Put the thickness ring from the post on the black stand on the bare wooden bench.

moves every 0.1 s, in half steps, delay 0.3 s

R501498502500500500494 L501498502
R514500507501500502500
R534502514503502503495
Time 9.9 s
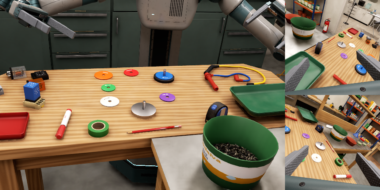C531 R438589487583525451462461416128e377605599 L608586498426539445432457560128e679627582

R562508525509502505500
R585512535512504508494
R603518543517504510500
R616520546520504513495
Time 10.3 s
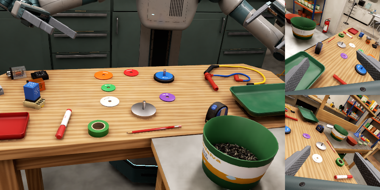C531 R442590489583527450462462416117e376603600 L608586498426539445432457560128e679627582

R621524551523504514500
R623524550524506516494
R624528552526506517500
R624528552527508519495
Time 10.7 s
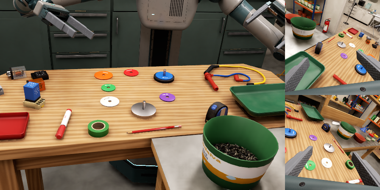C531 R460594495579538452462468413106e374596600 L608586498426539445432457560128e679627582

R625532549529508519500
R624532547529508519494
R623536548529506519500
R623538548529506519495
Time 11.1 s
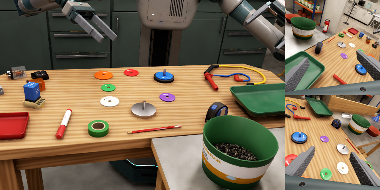C531 R481599503572553456461478410095e377597588 L608586498426540445432457560128e679627582

R620542547527506519500
R619546545526506517494
R616552542524506516500
R614560538523506514500
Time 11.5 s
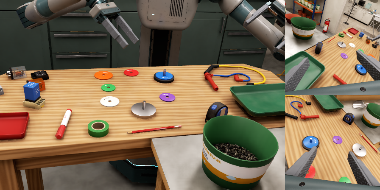C531 R501605510565567463460489409084e390602565 L608586498426540445432457560128e679627582

R603566532519506514500
R590570525515504511500
R567566516
R544558508
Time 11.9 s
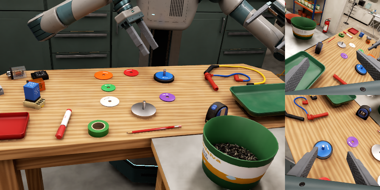C531 R520615516557576471457497410078e409607545 L609586498426540445432457560128e679627582

R525542503
hold
R503508503500500500500
hold
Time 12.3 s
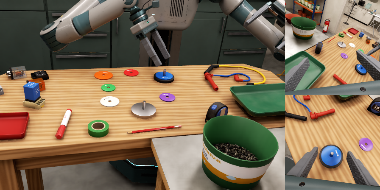C531 R529625517555579473456500410078e419613541 L609586498426539445433457560128e679627582

hold
R498498501
R500500500
R506512493
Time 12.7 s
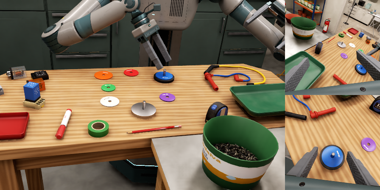C531 R530626517554579473456500410078e419614541 L609586498426539445433457560128e679627582

R513524488 L499498503
R513538488
R508542493
R504540499
R500532500
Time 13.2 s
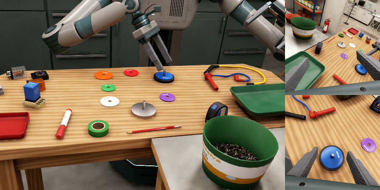C531 R531628516554579473456500410078e420615541 L609586498426539445433457560128e679627582

R498522501
R498512501
hold
hold
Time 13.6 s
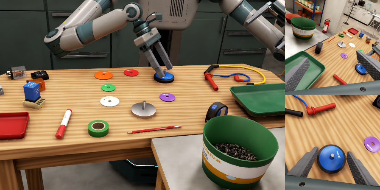C531 R532635515554579473456500410078e421620544 L609586498426539445433457560128e679627583

hold
R499498503500500500483
hold
hold
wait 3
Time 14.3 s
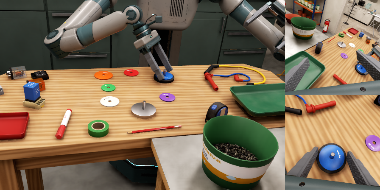C531 R532637515554580473456500410078e420621544 L609586498426539445433457560128e679627583

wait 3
R498498501500500500490
hold
hold
R499498503
hold
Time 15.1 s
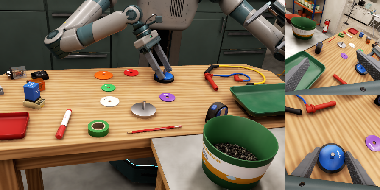C531 R532637515554580473456500410069e421621544 L609586498426539445433457560128e679627583

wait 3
R497498503
hold
hold
R497498503
hold
hold
R499490503
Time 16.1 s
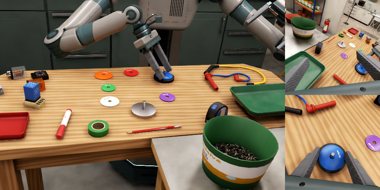C531 R532637515554580473456500410069e420621544 L609586498426539445433457560128e679627583

R499482503
R499470503
R498462501
R498454501
R499450503
R499454503
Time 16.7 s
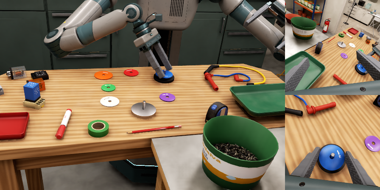C531 R532634516554580473456500410069e421620543 L609586498426539445433457560128e679627583

R499462503
R499474503
hold
hold
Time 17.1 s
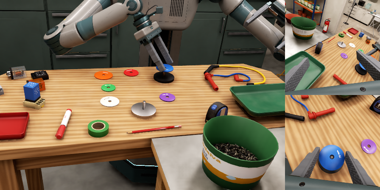C531 R532626515554580473456500410069e422614539 L609586498426539445433457560128e679627583

hold
hold
R481494486499502498500
R461488468500506500500
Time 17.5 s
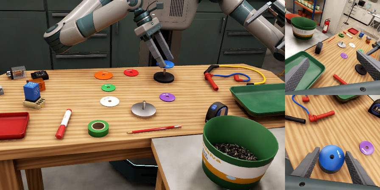C531 R532624516554580473456500410069e422613538 L609586498426539445433457560128e679627583

R435488446500510500500
R421492431500512500500
R410512422499516498500
R410534420499518498500
R425560437498516501500
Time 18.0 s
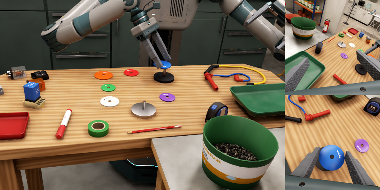C531 R526623510553580472453500412069e416611542 L609586498426539445433457560128e679627583

R448576456498512501500
R471574477
R487560490
R495538498
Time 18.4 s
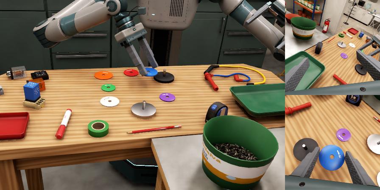C531 R512629498551579467446501416069e407613551 L609586498426539445433457560128e679627583

R496522501
R499510503
R499504503
hold
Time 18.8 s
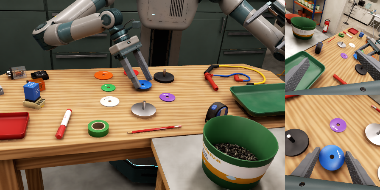C531 R510638496551579466444500417069e406617554 L609586498426539445433457560128e679627583

hold
R499498503500500500519
hold
hold
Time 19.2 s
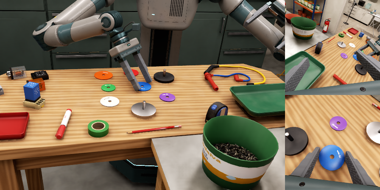C531 R510640496550579466444500417069e406618555 L609586498426539445433457560128e679627582

hold
R499496503
R499480503
R495460504
R487430510e491458482
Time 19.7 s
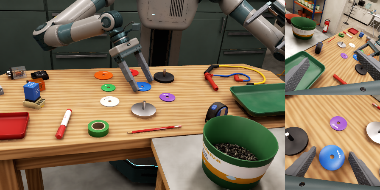C531 R510640496550579466444500417088e406618555 L609586498426539445433457560128e679627583

R476408516e483444483
R465394525e472434490
R457392532
R452406532
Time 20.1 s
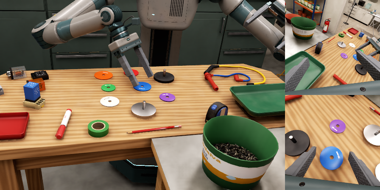C531 R509633496550579466444500417088e406615553 L609586498426539445433457560128e679627583

R458424530
R471452520
R486476512
hold
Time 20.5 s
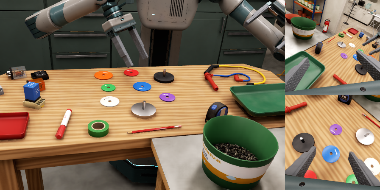C531 R501615501550579465444500417088e399602553 L609586498426539445433457560128e679627583

hold
hold
hold
hold
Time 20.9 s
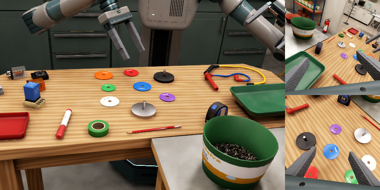C531 R500612503550579466444500417088e398601554 L609586498426539445433457560128e679627582

hold
hold
hold
hold
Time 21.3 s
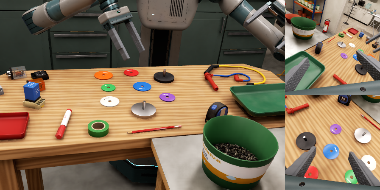C531 R500612503550579466444500417088e398601554 L609586498426539445433457560128e679627582

hold
hold
hold
hold
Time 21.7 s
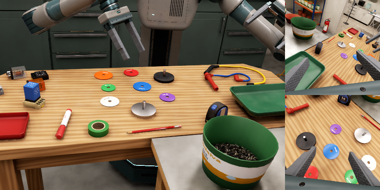C531 R500612503550579466444500417088e398601554 L609586498426539445433457560128e679627582

done
